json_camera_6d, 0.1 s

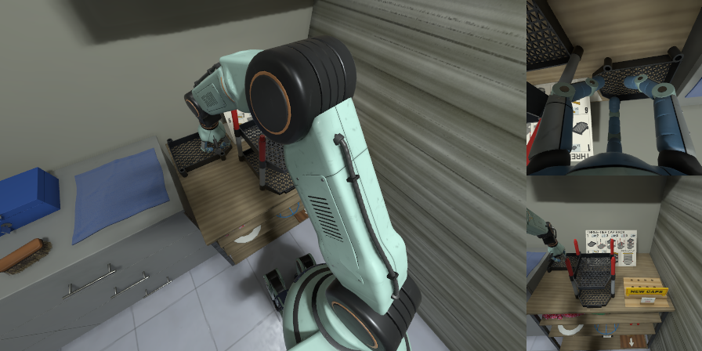R -194 -126 715, -13 31 94, -98 -21 -6, 33, tips 0 -25 147, 22 13 147, -21 12 147. Base. Camera 691, 0 -57 -82
{"arm": {"position": [-0.194, -0.126, 0.715], "rotation": [-0.176, 0.929, -0.327, -0.976, -0.207, -0.062], "gripper": 0.033, "thumb": [0.000, -0.025, 0.147], "index": [0.022, 0.013, 0.147], "middle": [-0.021, 0.012, 0.147]}, "base": [0.000, 0.000, 0.000]}

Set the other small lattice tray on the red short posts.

{"arm": {"position": [-0.235, -0.118, 0.751], "rotation": [-0.094, 0.939, -0.330, -0.984, -0.137, -0.111], "gripper": 0.033, "thumb": [0.000, -0.025, 0.147], "index": [0.021, 0.012, 0.147], "middle": [-0.021, 0.012, 0.147]}, "base": [0.000, 0.000, 0.000]}
